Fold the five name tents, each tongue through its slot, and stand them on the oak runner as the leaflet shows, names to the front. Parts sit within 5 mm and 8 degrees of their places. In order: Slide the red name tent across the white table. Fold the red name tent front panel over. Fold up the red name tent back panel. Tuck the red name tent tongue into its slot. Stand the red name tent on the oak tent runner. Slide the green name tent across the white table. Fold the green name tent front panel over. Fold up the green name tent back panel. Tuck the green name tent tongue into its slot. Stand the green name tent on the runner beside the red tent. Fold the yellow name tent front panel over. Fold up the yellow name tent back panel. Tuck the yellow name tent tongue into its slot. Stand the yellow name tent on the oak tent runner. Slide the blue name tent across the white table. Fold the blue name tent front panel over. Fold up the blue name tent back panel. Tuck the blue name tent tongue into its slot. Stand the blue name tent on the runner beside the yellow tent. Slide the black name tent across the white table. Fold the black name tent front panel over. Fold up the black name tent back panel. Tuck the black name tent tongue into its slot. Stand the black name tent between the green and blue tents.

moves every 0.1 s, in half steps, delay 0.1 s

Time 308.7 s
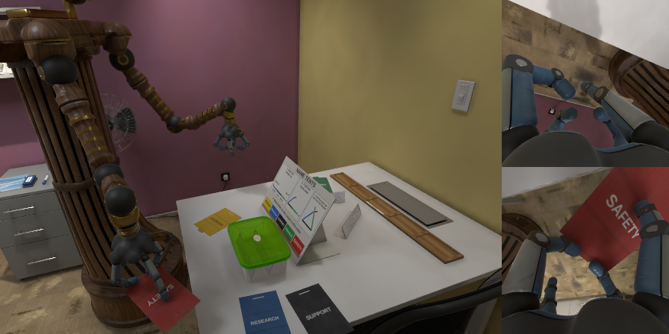C525 R406676425500600500434500425029t500475662i615500677m500524662r384500677e356627516 L473662639500600500485500401015t500500679i535500632m500466632r466500632e390627687

B517556452
B515550457
B512543463
B509534471
B506524480
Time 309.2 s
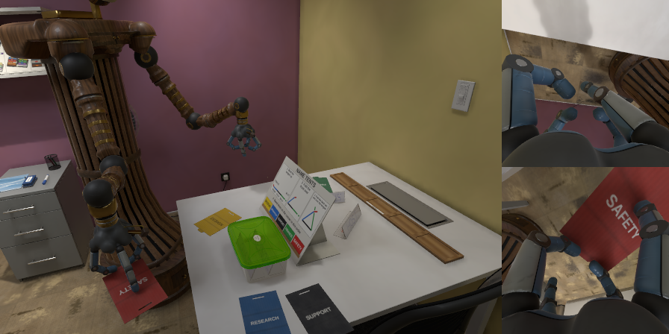C525 R387676437500600500423500436029t500475662i615500677m500524662r384500677e352627533 L489662637500600500469500405015t500500679i535500632m500466632r466500632e413627698

B503512490
B501506495
B502510491
B505521482
B508533474
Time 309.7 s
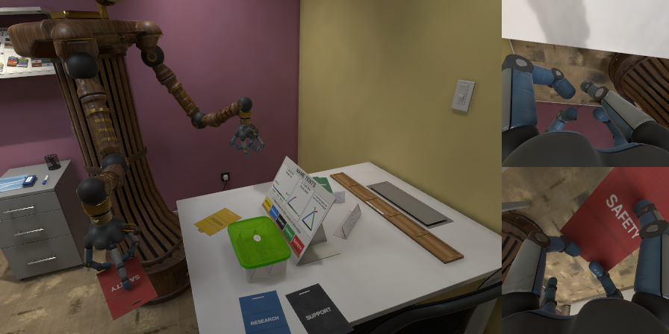C525 R381677439500600501420500440029t500475662i615500677m500524662r384500677e351627539 L491662634500600500465500406015t500500679i535500632m500466632r466500632e419627700

B510542467
B512550460
B513556455
B514560451
B516561448
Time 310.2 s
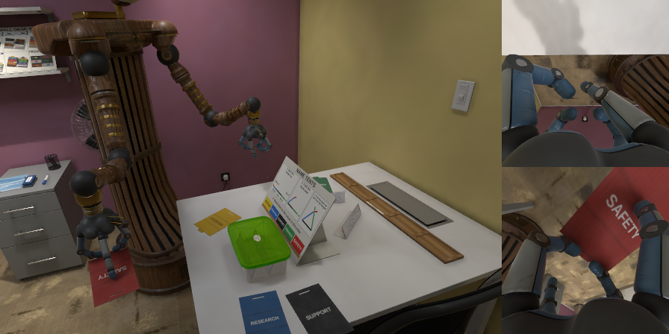C525 R367676456500600500412500453029t500475662i615500677m500524662r384500677e351627559 L505662633500600500451500413015t500500679i535500632m500466632r466500632e444627708

B517562448
B516562449
B514559452
B513553456
B512547461
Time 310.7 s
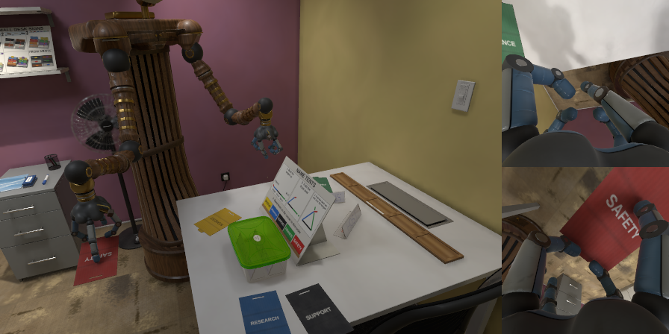C525 R350676479500600500404500470029t500475662i615500677m500524662r384500677e355627582 L520662625500600500435500424015t500500679i535500632m500466632r466500632e474627710

B509539467
B506529475
B504519484
B502509493
B500506495
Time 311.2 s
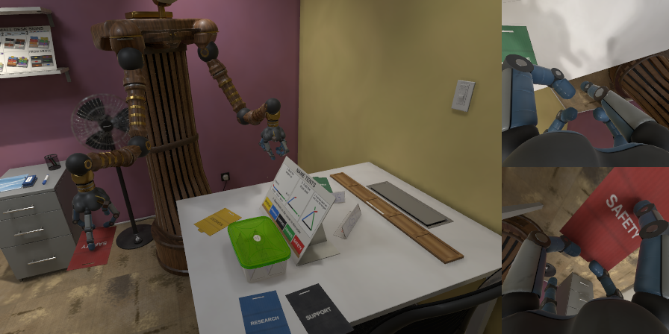C525 R344676492500600500402500480029t500475662i615500677m500524662r384500677e358627592 L527662620500600500428500431015t500500679i535500632m500466632r466500632e487627710

B497512490
B494523482
Rt500506497 B492534474
B490544467
B489551462
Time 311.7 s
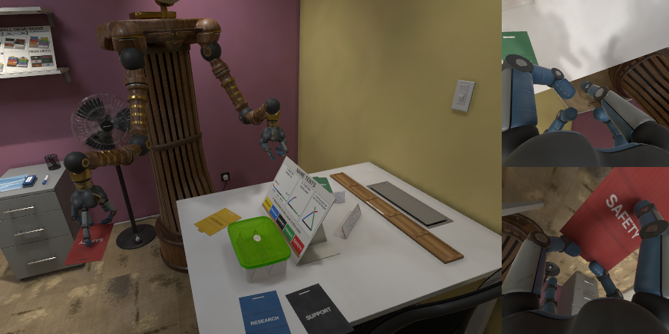C525 R336676504500600501401500487029t500475663i615500677m500524662r384500677e358628607 L527662620500600500424500436015t500500679i535500632m500466632r466500632e496627714

B488556457
B487560453
B487562451
B487563450
B487562451
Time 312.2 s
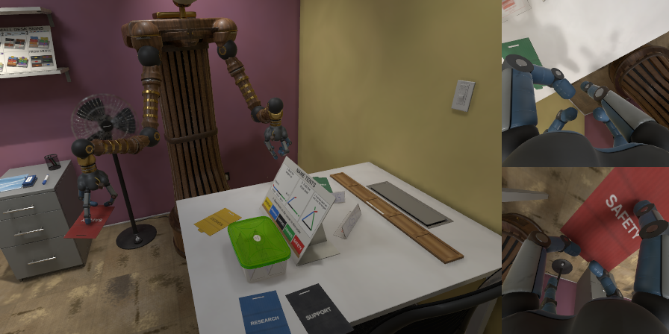C525 R322676542500600500400500504029t500475663i615500677m500523661r384500677e361627640 L531662623500600500413500450015t500500679i535500632m500466632r466500632e517627720

B487559454
B488554458
B490548463
B492540469
Rt500507495m500491495 B493530476
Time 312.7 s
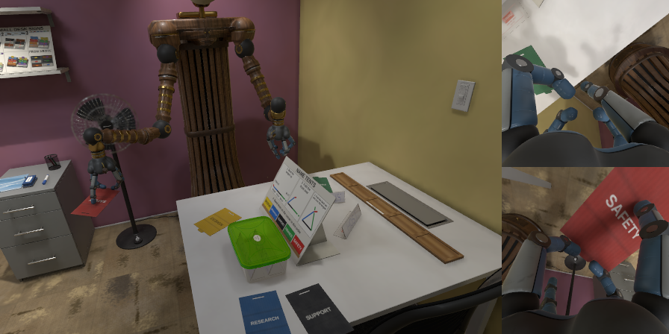C525 R315676578500600500402500521029t500475663i615500677m500523661r384500677e369627667 L535662624500600500406500465015t500500679i535500632m500466632r466500632e535627722

B495520484
B498509493
hold
hold
hold
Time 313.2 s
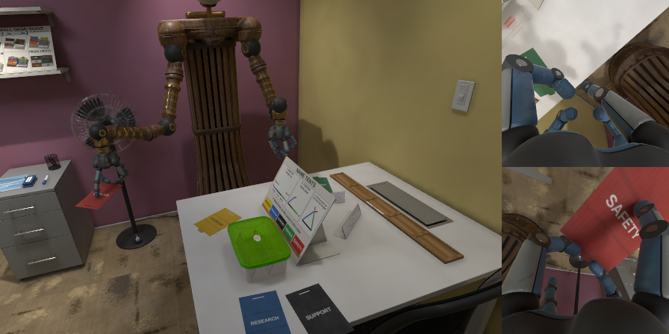C525 R314676587500600500403500524029t500475663i615500677m500524662r384500677e371627672 L536662624500600500405500468015t500500679i535500632m500466632r466500632e539627722

hold
hold
hold
hold
hold
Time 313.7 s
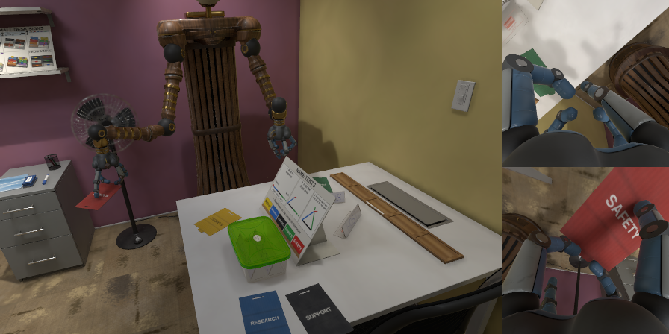C525 R314676587500600500403500524029t500475663i615500677m500524662r384500677e371627672 L535662624500600500405500468015t500500679i535500632m500466632r466500632e539627722

hold
hold
Le513494497
Le529488499
Le541482500
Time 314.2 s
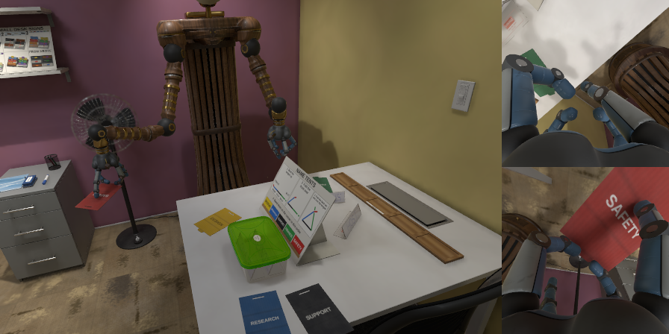C525 R314676587500600500403500524029t500475663i615500677m500524662r384500677e371627672 L535662624500600500405500468015t500500679i535500632m500466632r466500632e541626722

Le544478498
Le544478498
Le546476497
Le546474497
Le546470497
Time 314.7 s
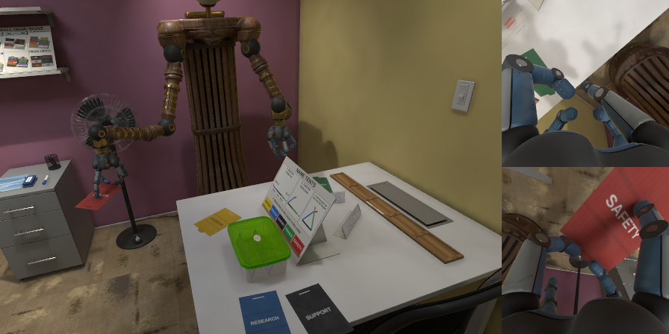C525 R314676587500600500403500524029t500475663i615500677m500524662r384500677e371627671 L535662624501600500405501468015t500500679i535500632m500466632r466500632e553620722

Le547468495
R503498503 Le547468495
R542498506500484500500 L488508516493512496500e531486516
R594496513498464500500 L471520534484530488500e509514547
R619496517498456501500 L456526537479540485500e496526559
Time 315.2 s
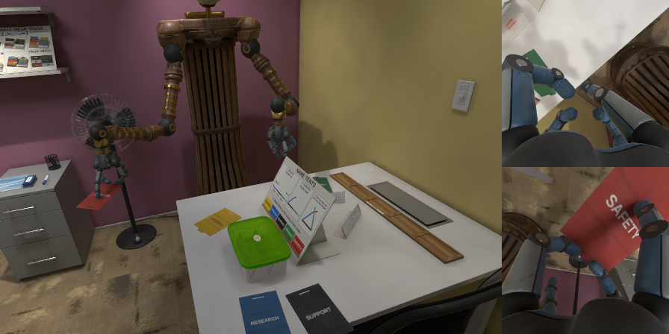C525 R321676587500600500401500516029t500475663i615500677m500524662r384500677e375630676 L533664626504600496403503475015t500500679i535500632m500466632r466500632e562617728

R620498515500454500500 L448526526477542484500e496520550
R615500510502454500500 L446526518478542482500e502510542
R614500507502454499500 L447528516478542482500e507504539
R614500507500454498500 L447530516480542483500e514498536
R614498507500456498500 L447528516480542483500e521492530
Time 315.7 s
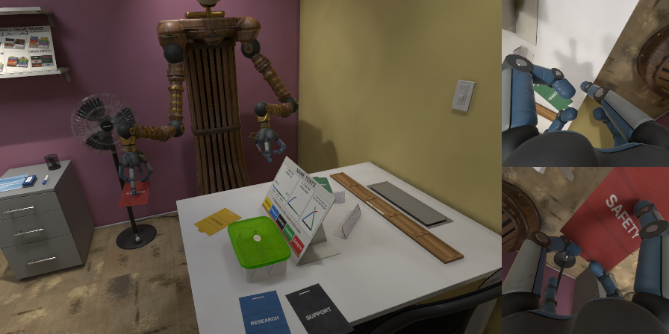C525 R353676589499600500404499471029t500475663i615500677m500524662r384500677e383635687 L519672631514595471403518513015t500500679i535500632m500466632r466500632e564620740

R615498508500456498500 L448528518477542484500e527486525
R614498507500454498500t500507494m499492495 L448528518477544484500
R613500509500454498500 L448528518478544482500
R611498509500456498500 L450530519477542484500
R612498507500456498500 L450530521477542484500
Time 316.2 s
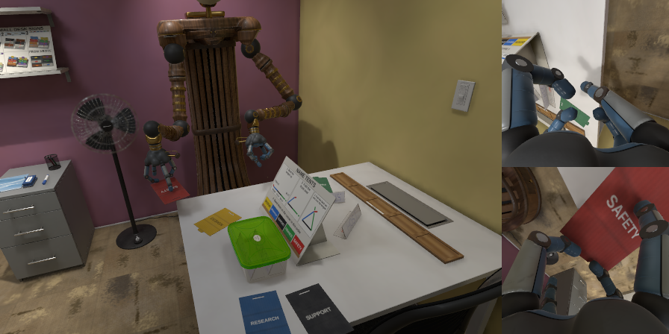C525 R385676591499600500426499433029t500476662i615500677m499525662r384500677e389637691 L505680635512583446420540545015t500500679i535500632m500466632r466500632e571615746

R614498507500456498500 L450528521477542484500
R614500507500456500500t500505497m500490494 L450528521479542485500e523478491
R612500507500454500500 L452528521480542483500
R610498506500454498500 L465520516484530488500
R610498506500456498500
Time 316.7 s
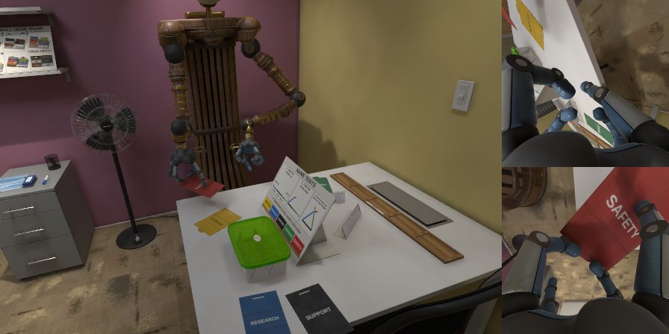C525 R417676592499600500461499408029t500476662i615500677m500524662r384500677e395635688 L491687640499570428450562560015t500500679i535500632m500466632r466500632e576611745

R612498507500456498500
R612498507500456498500
R612498507499456498500 L500500500
R612498507499456498500
R610504506500456498500
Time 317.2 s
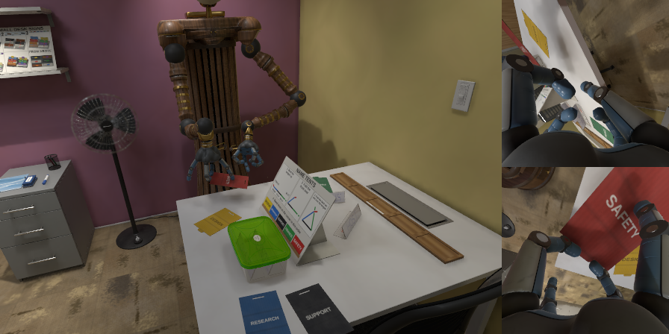C525 R449676593499600500504500400029t500476662i615500677m500524662r384500677e403632681 L490688640498569427451563561015t500500679i535500632m500466632r466500632e576611745

R608514506500456498500
R577540504499468498500
R534568502499486498500
R508574502
R498564501499500496500
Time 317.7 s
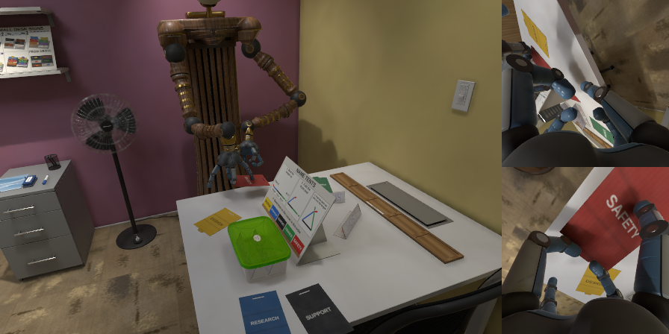C525 R470687593499600500532501405029t500476662i615500677m500524662r384500677e409629677 L490688640498569427451563561015t500500679i535500632m500466632r466500632e576611745

R494556501499500498500
R494554501m500490493
R496554501
R498552501
R498536501
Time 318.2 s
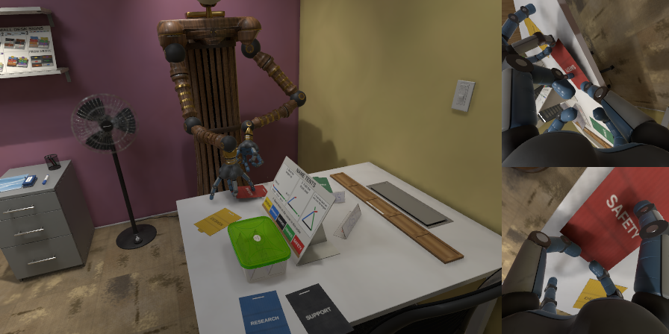C525 R469704593499600500532500405029t500475662i616500677m500524662r384500677e409629678 L490688640498569427451563561015t500500679i535500632m500466632r466500632e576611745

hold
Rm500491495
R495514503
hold
hold
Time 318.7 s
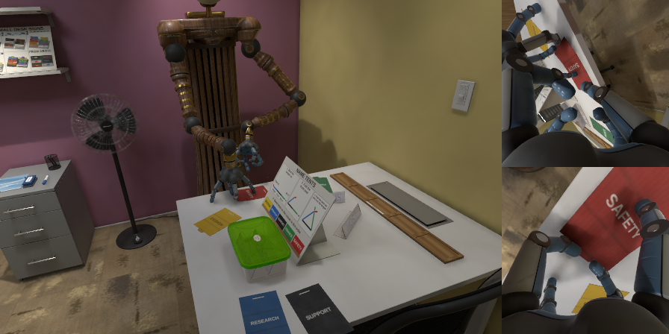C525 R470705593501600500532499405029t500475662i617499676m500524662r383499676e409629678 L490688640498569427451563561015t500500679i535500632m500466632r466500632e576611745

hold
L496498499
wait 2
Rt500505497m500492495
Rt500502499i499500500m500496498r501500500
Rt500499500i500500501m500501500r500500501
Ri500500501r500500501
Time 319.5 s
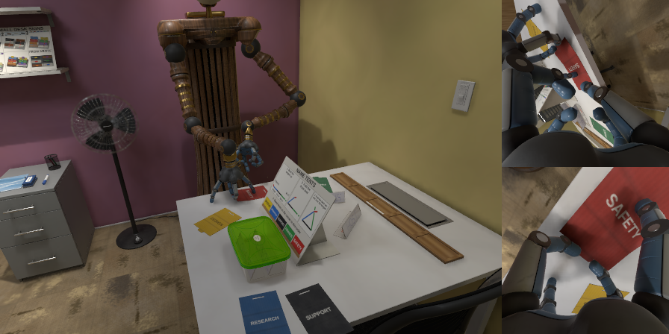C525 R470705593501600500532499405029t500475662i617499676m500524662r383499676e409629678 L490688640498569427451563561015t500500679i535500632m500466632r466500632e576611745

Rt500498500i499500500m500502500r500501500
Rt500497500i499500500m500503500r499500499
Rt500496500i498500501m500505500
Rt500492503i507501496m500510504r493501496
Rt500490508i515501492m500512509r477501486
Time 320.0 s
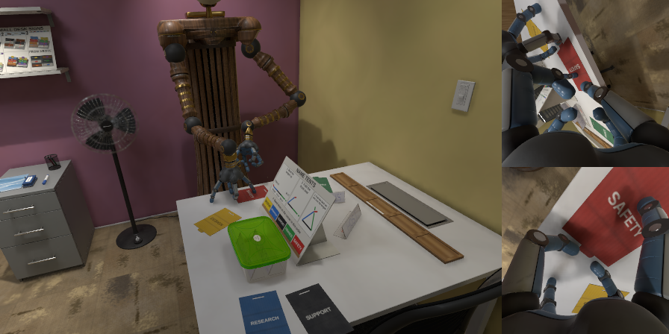C525 R470705593500600499532499405041t500469663i621499674m500530663r382499676e409629678 L490688640498569427451563561015t500500679i535500632m500466632r466500632e576611745

Rt500491508i517501490r479502488
Rt500492507i517501487m500505504r479501485
Rt500495503i515501487
Rt500494502i508500493m500504502r494500495
Rt500493501m500504502
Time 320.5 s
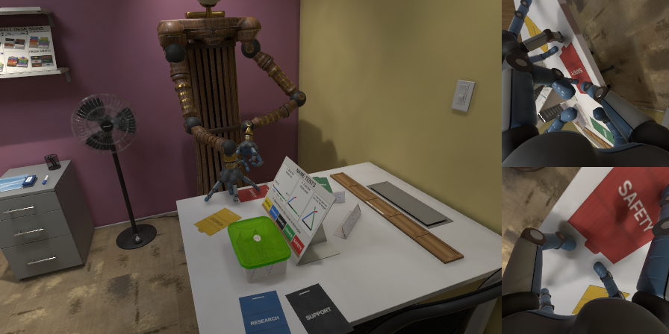C525 R470706593500600500532500405055t500463669i647500657m500537670r354500658e409629678 L490688640498569427451563561015t500500679i535500632m500466632r466500632e576611745

Rt500495499i499500501
Rt500498498i499500501m499505502
Rt500501498m499505503
R491482502t500502501m499506503
R484448498t500501503
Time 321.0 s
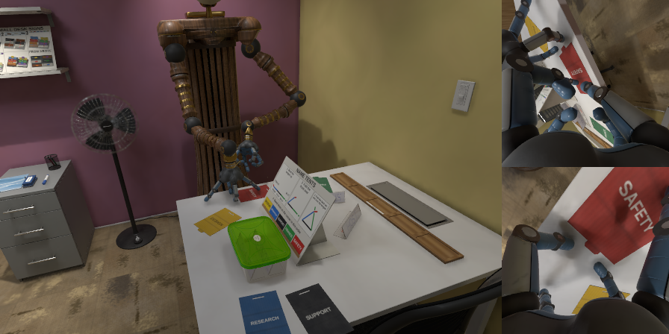C525 R469705593500600499532499405061t500461667i646500657m500541672r355500658e408630679 L490688640498569427451563561015t500500679i535500632m500466632r466500632e576611745

R483426494t500500503m500501500
R483422496m500498499
R486444497m500497499
R494476499
hold
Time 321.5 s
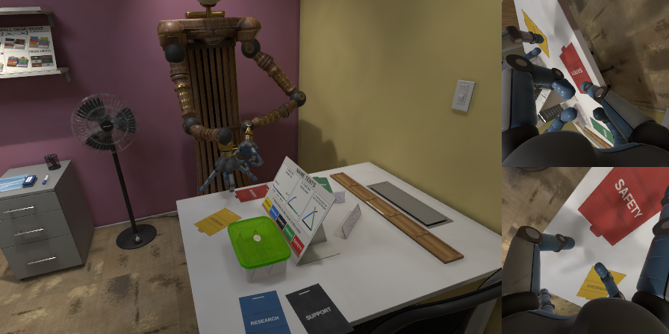C525 R466690592500600499532499405061t500460670i646500657m500541671r355500658e407630679 L490688640498569427451563561015t500500679i535500632m500466632r466500632e576611745

hold
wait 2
R498498501
R496498501
hold
hold
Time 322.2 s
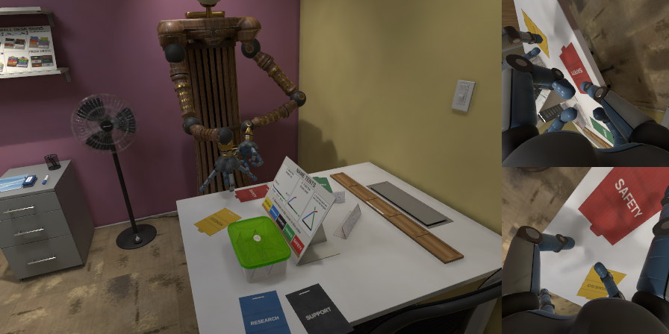C525 R465690592500600500532500405060t500460670i646500657m500540671r355500658e407630678 L490688640498569427451563561015t500500679i535500632m500466632r466500632e576611745

hold
Rt500505502i492500507m500499502r507500506
Rt500526505i462502525m500503510r529501520
Rt500547500i431504532m500494515r573502532
Rt500555488i409504524m500491513r584503525
Rt500542483i423503509m500490507r570502510
Rt500521489i453502499r542501500
